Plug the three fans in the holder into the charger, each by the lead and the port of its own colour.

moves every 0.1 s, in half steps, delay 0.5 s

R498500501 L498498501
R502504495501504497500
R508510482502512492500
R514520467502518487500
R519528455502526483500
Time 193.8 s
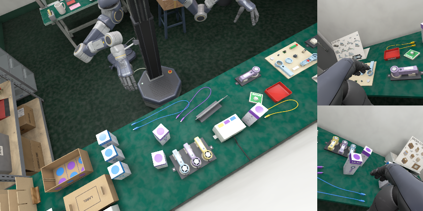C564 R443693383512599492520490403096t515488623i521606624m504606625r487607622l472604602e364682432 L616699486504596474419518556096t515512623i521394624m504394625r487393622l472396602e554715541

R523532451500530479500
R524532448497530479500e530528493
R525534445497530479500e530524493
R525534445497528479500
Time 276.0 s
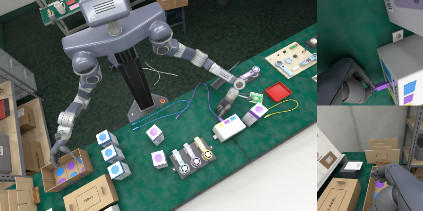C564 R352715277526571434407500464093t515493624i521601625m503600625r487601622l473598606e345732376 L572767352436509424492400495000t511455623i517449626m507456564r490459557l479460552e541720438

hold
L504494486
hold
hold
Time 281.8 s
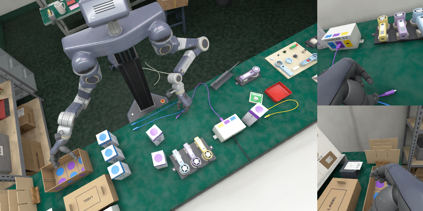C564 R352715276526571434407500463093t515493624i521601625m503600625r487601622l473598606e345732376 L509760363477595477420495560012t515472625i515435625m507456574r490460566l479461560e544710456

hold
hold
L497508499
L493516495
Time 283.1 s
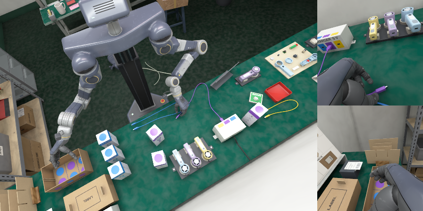C564 R352715276526571434407500463093t515493624i521601625m503600625r487601622l473598606e345732376 L505768360479594475424500564012t515472625i515435625m507456574r490460566l479461560e541713455

hold
Lt501501500
hold
Lt500497500i500504500
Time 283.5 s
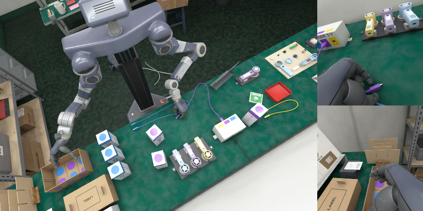C564 R352715276526571434407500463093t515493624i521601625m503600625r487601622l473598606e345732376 L503773359479594475424500565011t514472624i515435625m507456574r490460566l479461560e540717453

L502504499t500496500i500505500
hold
L503504501500500500500t501495500i501506500
Li501505500
Lt500495500i501505500
Lt500494500i501506500
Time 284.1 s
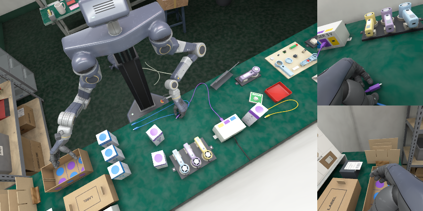C564 R352715277526571434407500463093t515493624i521601625m503600625r487601622l473598606e345732376 L503773359479594475424500565010t515471624i515436626m507456574r490460566l479461560e540717453

Lt499494500i500505500
Lt499493499i500505499
Lt499496499i500503499
Lt501489496i502510496m500500499r500500499l500500499
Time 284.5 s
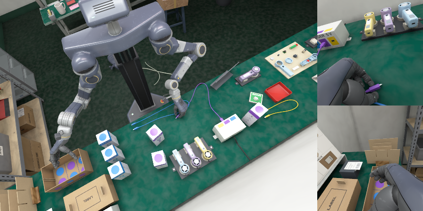C564 R352715277526571434407500463093t515493624i521601625m503600625r487601622l473598606e345732376 L503773359478594475424499565005t515469625i516443626m507456574r490460566l479461560e540717453

L503502501t501481493i503518493m500500497r500500497l500500497
L501492502t503469486i506529485
L501480502t504462480i508536478m500500497r500500497
L501470502t504469486i506529484m500500497r500500497l501499497
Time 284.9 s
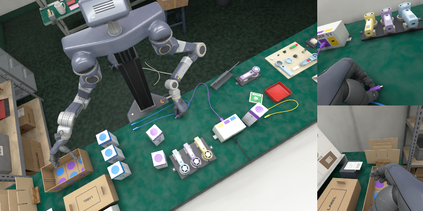C564 R352715277526571434407500464093t515493624i521601625m503600625r487601622l473598606e345732376 L503773359478594475424500565000t515466625i516446626m507456574r490460566l479461560e540717453

L499472503t503478492i504522490m500500497
L499482503t503483494i503518492m500500497r500500497
Lm500500497r500500497l500500498
Lm500500497l500500498
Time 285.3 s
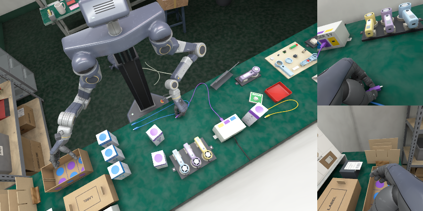C564 R352715276526571434407500463093t515493624i521601625m503600625r487601622l473598606e345732376 L503772359478594475424500565000t515464624i516448626m507456571r490460563l479461557e540717452

hold
Lt505482494m500500497r500499498l500499498
hold
Lm499503501
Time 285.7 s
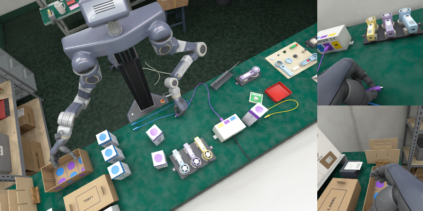C564 R352715277526571434407500463093t515493624i521601625m503600625r487601622l473598606e345732376 L503767359479594475424500565000t514464624i519447626m507456568r490460560l479460554e540716453

Lm499500507
Lm499500508
Lm500499508
Lm500500507
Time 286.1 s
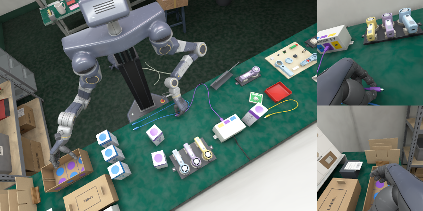C564 R352715276526571434407500463093t515493624i521601625m503600625r487601622l473598606e345732376 L503767359479594475424500565000t514464624i520448626m507456564r490460558l479460552e540716453

Lm500500506
Li500518492m500501505
Lm500501505
hold
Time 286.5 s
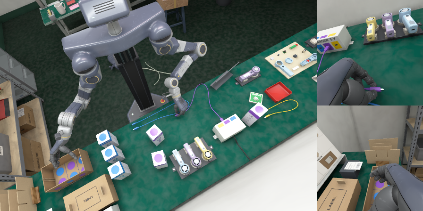C564 R352715276526571434407500463093t515493624i521601625m503600625r487601622l473598606e345732376 L503767359479594475424500565000t514464624i520448626m506457571r490459557l478459551e540716453

hold
hold
Lm500504502
Lm500502504
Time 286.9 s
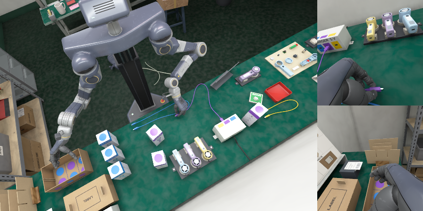C564 R352715276526571434407500463093t515493624i521601625m503600625r487601622l473598606e345732376 L503767359479594475424500565000t514465625i517448626m506458578r490459557l478459551e540716453

Lm500501504
Lm500500505
Lm500501505
Lm500501505
Lm500501505
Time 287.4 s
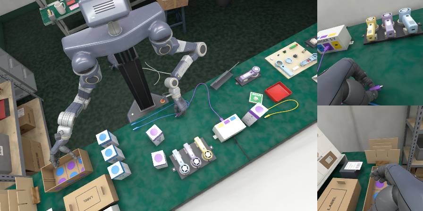C564 R352715276526571434407500463093t515493624i521601625m503600625r487601622l473598606e345732376 L503767359479594475424500565000t515465625i516448626m506460582r490459557l478459551e540716453

hold
hold
Lm500500505
hold
Lm500500505
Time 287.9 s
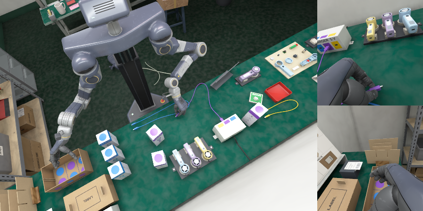C564 R352715276526571434407500463093t515493624i521601625m503600625r487601622l473598606e345732376 L503767359479594475424500565000t515465625i516448626m506462590r490459557l478459551e540716453

Lm500499505
Lm500499505
Lm500499505
hold
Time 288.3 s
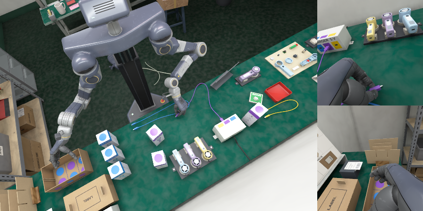C564 R352715276526571434407500463093t515493624i521601625m503600625r487601622l473598606e345732376 L503767359479594475424500565000t516465625i516448626m506462594r490459557l478459551e540716453

hold
hold
Lm499499505
hold
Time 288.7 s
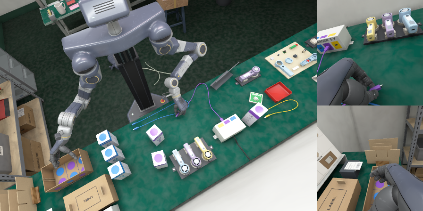C564 R352715276526571434407500463093t515493624i521601625m503600625r487601622l473598606e345732376 L503767359479594475424500565000t517465625i516448626m506462599r490459557l478459551e540716453

Lm500499505
Lm500499505
Lm500498505
Lm500498504
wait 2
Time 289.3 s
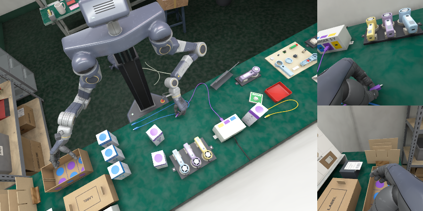C564 R352715276526571434407500463093t515493624i521601625m503600625r487601622l473598606e345732376 L503767359479594475424500565000t517465625i516448626m505461605r490459557l478459551e540716453

hold
L502498492505494504500e502508483
L504498482509488509500
L504498475512484514500
L507496471515480519500
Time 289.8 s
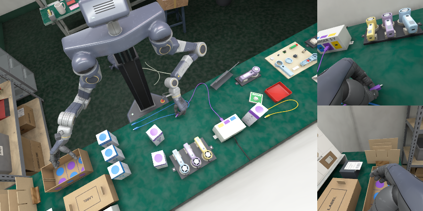C564 R352715276526571434407500463093t515493624i521601625m503600625r487601622l473598606e345732376 L503767359479594475424500565000t517465625i516448626m505459611r490459557l478459551e540716453

L506496469515478524500
L506496469512476526500
L506498469509478525500
L507498471507478526500
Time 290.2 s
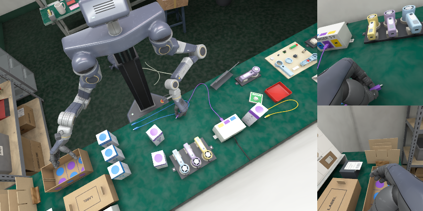C564 R352715276526571434407500463093t515493624i521601625m503600625r487601622l473598606e345732376 L503767356476594478420493560000t517465625i516448626m505459611r490459557l478459551e540718449

L507498471505478527500
L507498471504478528500
L508498473504478528500e492508477
L506500474504478528500e495506478
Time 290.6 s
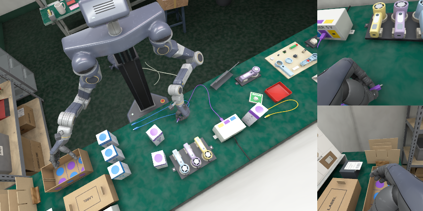C564 R352715276526571434407500464093t515493624i521601625m503600625r487601622l473598606e345732376 L504766349462591483414472544000t517465625i516448626m505459612r490459557l478459551e535726441

L506500474501478527500
L507500476501478527500
L507502476501478527500
L505502477502478529500
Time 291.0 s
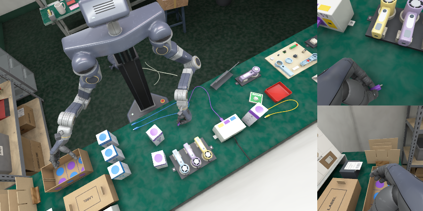C564 R352715276526571434407500464093t515493624i521601625m503600625r487601622l473598606e345732376 L505766342447582479416453528000t517465625i516448626m505459612r490459557l478459551e531731435

L505502479502478529500
L505502479501478527500
L506502481501478527500
L504502482499480528500
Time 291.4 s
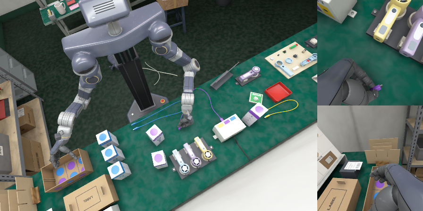C564 R352715276526571434407500464093t515493624i521601625m503600625r487601622l473598606e345732376 L506766335435570471425435513000t517465625i516448626m505459612r490459557l478459551e529732430

L504504482499478528500e493504495
L502504483498478526500
L502502483496478527500
L503502485495478528500
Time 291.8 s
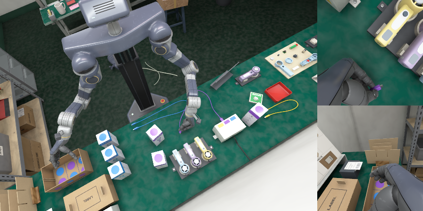C564 R352715276526571434407500463093t515493624i521601625m503600625r487601622l473598606e345732376 L507766330427556460439421500000t517465625i516448626m505459612r490459557l478459551e527734427

L503504485491478525500
L503504485490478524500
L501502486491480521500
L500502491491484516500
